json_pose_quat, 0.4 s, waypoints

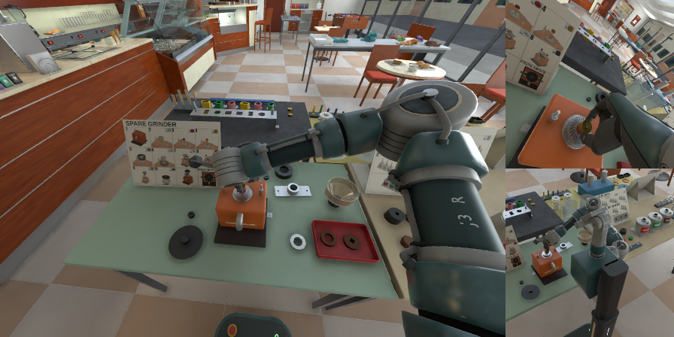R 481 76 184, 0 0 -100, 98 -18 0, 9, tips 15 30 124, 17 63 125, 6 45 63, -10 43 56, -22 42 51. Base. Head 6 46. Camera 134 7 636, 69 7 -72, 10 -99 0
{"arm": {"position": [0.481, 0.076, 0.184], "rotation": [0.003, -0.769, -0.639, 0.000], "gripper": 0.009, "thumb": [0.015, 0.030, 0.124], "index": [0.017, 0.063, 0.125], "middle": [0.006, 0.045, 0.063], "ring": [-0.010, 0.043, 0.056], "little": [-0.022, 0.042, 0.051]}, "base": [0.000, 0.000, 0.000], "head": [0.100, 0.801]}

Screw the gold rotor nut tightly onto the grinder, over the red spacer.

{"arm": {"position": [0.480, 0.077, 0.184], "rotation": [0.001, -0.837, -0.548, 0.001], "gripper": 0.000, "thumb": [0.024, 0.061, 0.110], "index": [0.021, 0.035, 0.112], "middle": [0.006, 0.044, 0.063], "ring": [-0.011, 0.044, 0.055], "little": [-0.021, 0.041, 0.052]}, "base": [0.000, -0.001, 0.000]}
